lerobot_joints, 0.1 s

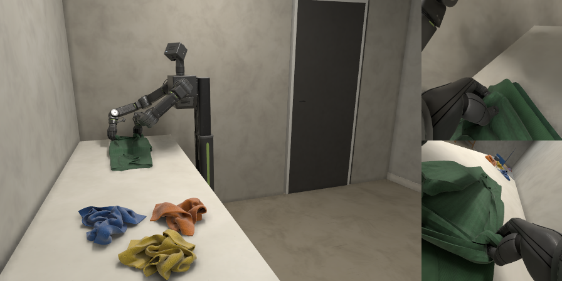R joints 54 35 -68 70 95 -57 -61, 554 -140 860, 0 0 -100, 17 99 0, 1, tips 12 39 101, 13 53 105, 4 52 105, -11 47 102, -23 49 92. L joints 52 11 -88 96 50 -51 3, 365 -148 860, 0 -1 -100, -14 99 -1, 3, tips 14 -38 102, 17 -53 105, 3 -53 105, -11 -49 102, -23 -49 92. Torso joints 792. Base. Camera 461 2147 1372, -27 -93 -24, -96 28 -2
{"right_j1.pos": 53.8, "right_j2.pos": 35.2, "right_j3.pos": -68.2, "right_j4.pos": 70.2, "right_j5.pos": 95.1, "right_j6.pos": -57.4, "right_j7.pos": -60.6, "right_grip.pos": 1, "right_thumb_x.pos": 12.5, "right_thumb_y.pos": 38.7, "right_thumb_z.pos": 101.3, "right_index_x.pos": 13.5, "right_index_y.pos": 52.5, "right_index_z.pos": 104.8, "right_middle_x.pos": 3.8, "right_middle_y.pos": 52.1, "right_middle_z.pos": 105.0, "right_ring_x.pos": -10.8, "right_ring_y.pos": 46.7, "right_ring_z.pos": 102.1, "right_little_x.pos": -23.4, "right_little_y.pos": 48.6, "right_little_z.pos": 91.9, "left_j1.pos": 51.5, "left_j2.pos": 10.7, "left_j3.pos": -87.7, "left_j4.pos": 95.7, "left_j5.pos": 49.7, "left_j6.pos": -51.2, "left_j7.pos": 3.5, "left_grip.pos": 3, "left_thumb_x.pos": 13.8, "left_thumb_y.pos": -37.7, "left_thumb_z.pos": 101.7, "left_index_x.pos": 16.9, "left_index_y.pos": -52.9, "left_index_z.pos": 105.1, "left_middle_x.pos": 3.3, "left_middle_y.pos": -52.9, "left_middle_z.pos": 104.9, "left_ring_x.pos": -11.1, "left_ring_y.pos": -48.8, "left_ring_z.pos": 102.4, "left_little_x.pos": -23.3, "left_little_y.pos": -49.3, "left_little_z.pos": 92.0, "t1.pos": 791.7, "forward.pos": 0.0, "left.pos": 0.0, "turn_left.pos": 0.0}

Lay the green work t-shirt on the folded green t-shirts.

{"right_j1.pos": 53.5, "right_j2.pos": 34.4, "right_j3.pos": -68.2, "right_j4.pos": 68.9, "right_j5.pos": 95.1, "right_j6.pos": -57.1, "right_j7.pos": -61.5, "right_grip.pos": 0, "right_thumb_x.pos": 17.9, "right_thumb_y.pos": 67.4, "right_thumb_z.pos": 82.1, "right_index_x.pos": 17.1, "right_index_y.pos": 30.5, "right_index_z.pos": 95.6, "right_middle_x.pos": 4.0, "right_middle_y.pos": 41.4, "right_middle_z.pos": 100.6, "right_ring_x.pos": -10.9, "right_ring_y.pos": 46.6, "right_ring_z.pos": 102.1, "right_little_x.pos": -23.4, "right_little_y.pos": 48.5, "right_little_z.pos": 91.9, "left_j1.pos": 51.0, "left_j2.pos": 10.8, "left_j3.pos": -87.9, "left_j4.pos": 95.1, "left_j5.pos": 49.4, "left_j6.pos": -50.5, "left_j7.pos": 3.1, "left_grip.pos": 0, "left_thumb_x.pos": 18.6, "left_thumb_y.pos": -67.1, "left_thumb_z.pos": 81.6, "left_index_x.pos": 16.7, "left_index_y.pos": -30.8, "left_index_z.pos": 95.4, "left_middle_x.pos": 3.6, "left_middle_y.pos": -42.1, "left_middle_z.pos": 100.5, "left_ring_x.pos": -10.9, "left_ring_y.pos": -47.3, "left_ring_z.pos": 101.9, "left_little_x.pos": -23.2, "left_little_y.pos": -49.3, "left_little_z.pos": 92.0, "t1.pos": 791.6, "forward.pos": 0.0, "left.pos": 0.0, "turn_left.pos": 0.0}
